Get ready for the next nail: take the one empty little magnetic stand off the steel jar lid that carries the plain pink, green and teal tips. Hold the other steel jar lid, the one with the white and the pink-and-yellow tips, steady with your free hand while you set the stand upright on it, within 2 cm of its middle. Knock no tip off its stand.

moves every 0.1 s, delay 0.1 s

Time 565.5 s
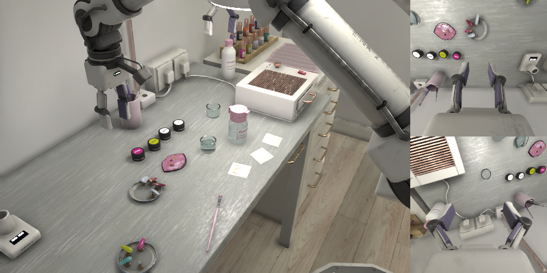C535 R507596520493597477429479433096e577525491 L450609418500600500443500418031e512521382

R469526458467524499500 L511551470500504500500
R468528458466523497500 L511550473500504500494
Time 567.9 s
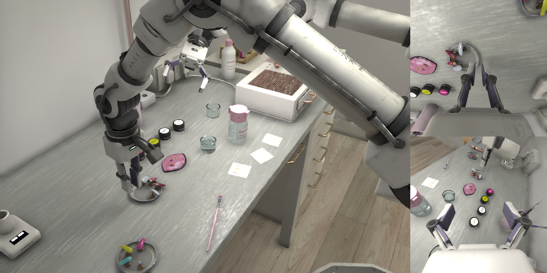C535 R480619482474540412405474516096e559568494 L456642407501600500433501425013e503530379

R490505466478504494500 L502519499500500501487
R497500480487502497500 L502509499
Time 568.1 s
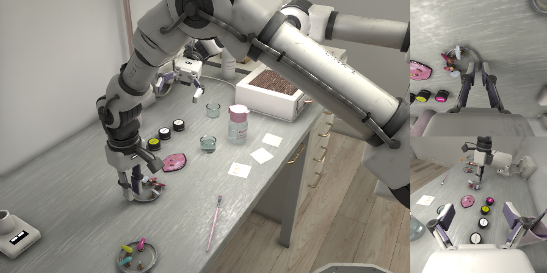C535 R476623473473524407404485524096e557578492 L456648407501600500433500425013e501534380

hold
hold
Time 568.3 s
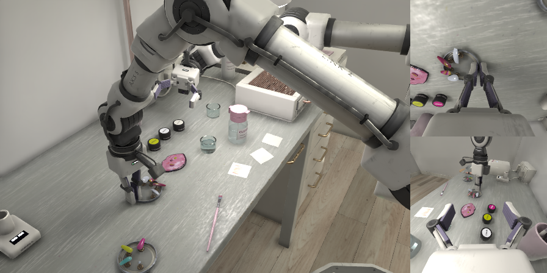C535 R475623469472515405404490527096e556581490 L456651407500600500433500425003e500536381

R502499498499500500500 L501498500
R499498490495500499500 L501488500500499500500
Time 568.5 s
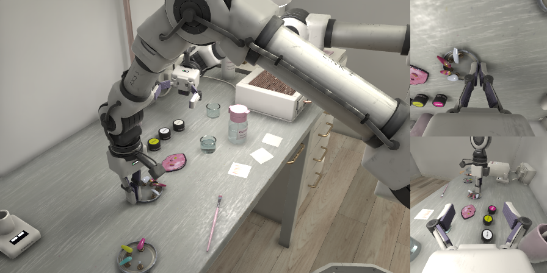C535 R475623469472514405404490527096e556582490 L456651407500600500433500425003e500536381

R497496479491500498500 L502475500500498500500
R496490464489498497500 L506459501500493500500
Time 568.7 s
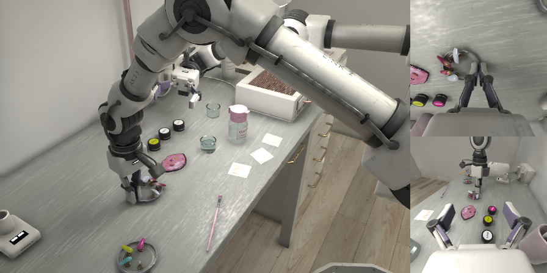C535 R474623466472511405404493527096e555584488 L456648407500600500434500425003e502533380

R495486451489496497500 L511448501500488500500
R498489443493493497500 L518443502500483499500
